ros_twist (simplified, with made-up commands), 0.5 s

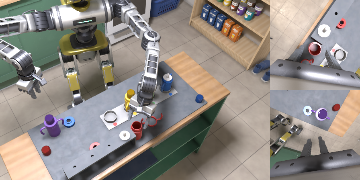R 430 -300 233, 0 0 -100, 79 -61 0, 25. L 654 108 137, 22 -26 -94, -77 -63 0, 73. Base. Camera 1234 -152 1185, -57 23 -79, 33 94 4

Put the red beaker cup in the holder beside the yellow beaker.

right_twist: {linear: {x: 0.000, y: 0.000, z: 0.000}, angular: {x: 0.00, y: 0.00, z: 0.00}}
right_gripper: {position: 0.025}
left_twist: {linear: {x: 0.000, y: -0.004, z: -0.016}, angular: {x: 0.00, y: 0.01, z: -0.01}}
left_gripper: {position: 0.073}
cmd_vel: {linear: {x: 0.000, y: 0.000}, angular: {z: 0.000}}
